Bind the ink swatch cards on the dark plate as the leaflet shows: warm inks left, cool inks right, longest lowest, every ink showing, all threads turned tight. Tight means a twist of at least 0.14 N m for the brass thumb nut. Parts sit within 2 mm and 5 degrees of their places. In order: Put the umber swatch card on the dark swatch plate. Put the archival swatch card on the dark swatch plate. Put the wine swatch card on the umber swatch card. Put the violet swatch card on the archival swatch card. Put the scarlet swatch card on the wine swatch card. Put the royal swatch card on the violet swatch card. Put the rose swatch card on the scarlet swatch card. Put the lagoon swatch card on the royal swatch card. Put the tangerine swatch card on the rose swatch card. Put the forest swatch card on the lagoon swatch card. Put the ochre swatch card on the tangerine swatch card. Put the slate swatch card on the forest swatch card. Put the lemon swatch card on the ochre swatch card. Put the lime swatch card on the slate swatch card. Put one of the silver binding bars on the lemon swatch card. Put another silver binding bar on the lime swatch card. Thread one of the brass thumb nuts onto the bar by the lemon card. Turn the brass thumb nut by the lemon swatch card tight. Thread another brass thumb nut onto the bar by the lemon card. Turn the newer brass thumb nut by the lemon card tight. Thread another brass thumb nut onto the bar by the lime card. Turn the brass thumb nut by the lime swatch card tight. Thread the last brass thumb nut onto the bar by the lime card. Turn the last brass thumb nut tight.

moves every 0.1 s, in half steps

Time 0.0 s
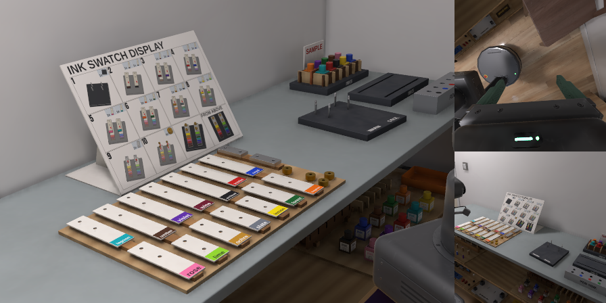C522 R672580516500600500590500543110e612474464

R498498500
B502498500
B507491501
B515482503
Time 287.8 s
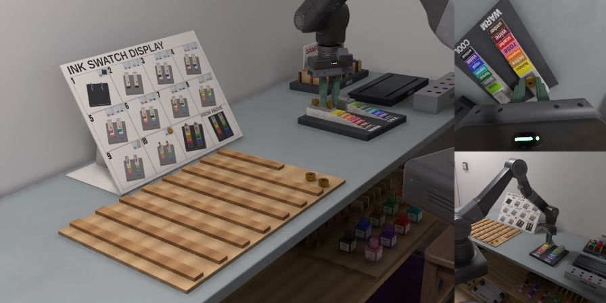C522 R564635644500600500404500470021e580508583

hold
hold
R502498498500524500500
R502498498500564500500
R502498498500594500500
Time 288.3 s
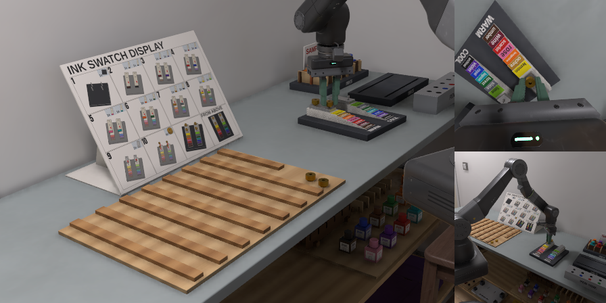C522 R564635645500600500401500484021e580508583

R500498498500604500500
R500498498500604500500
R500498498500604500500
R500498498500604500500
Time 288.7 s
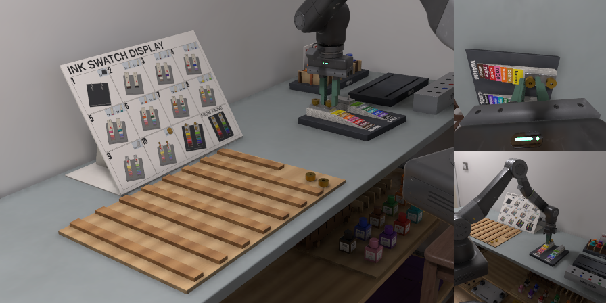C522 R564635644500600500423500564021e580508583

R500498498500604500500
R500498498500604500500
R500498498500604500500
R500498498500604500500
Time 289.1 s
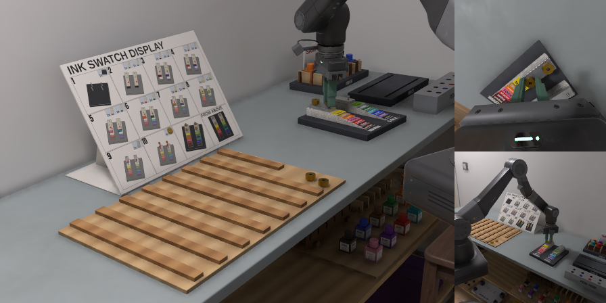C522 R564635644500600500491500600021e580508583

R500498498500604500500
R500498498500604500500
R500498500500604500500
R500498500500604500500
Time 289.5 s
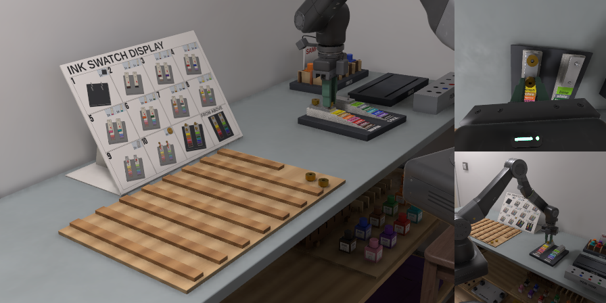C522 R564635644500600500563500577021e580508583

R500498500500604500500
R500498500502604500500
R500498500502604500500
R500498500500604500500
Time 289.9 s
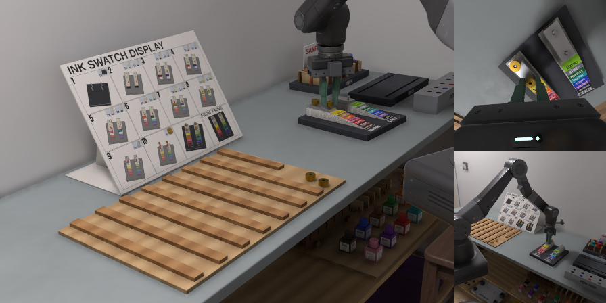C522 R564635644500600500599500511021e580508583

R502498500500604500500
R502498500500604500500
R502498500502604500500
R502498500502604500500
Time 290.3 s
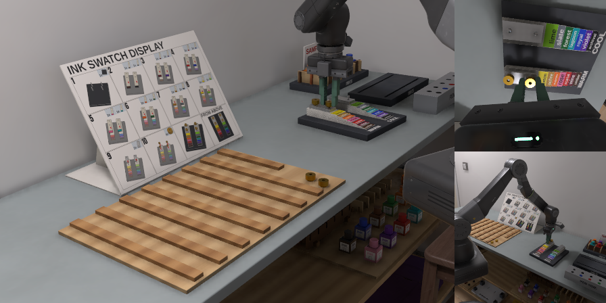C522 R564635644500600500578500438021e580508583

R502498500500604500500
R502498500500604500500
R502498498500604500500
R502498498500604500500
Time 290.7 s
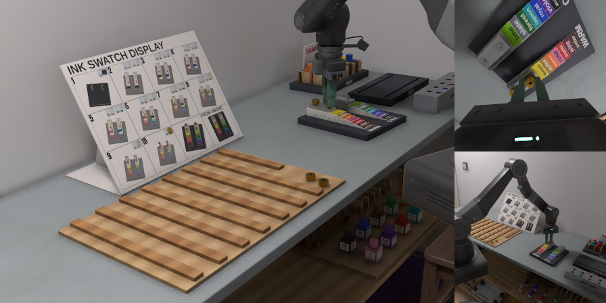C522 R564635644500600500512500401021e580509583

R502498498500604500500
R502498498500604500500
R502498498500604500500
R502498498500580500510
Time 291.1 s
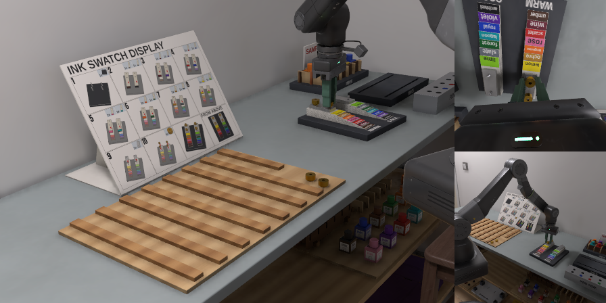C522 R564635644500600500439500421021e580508583

R502498498500540500506
hold
hold
R500500498500476500500
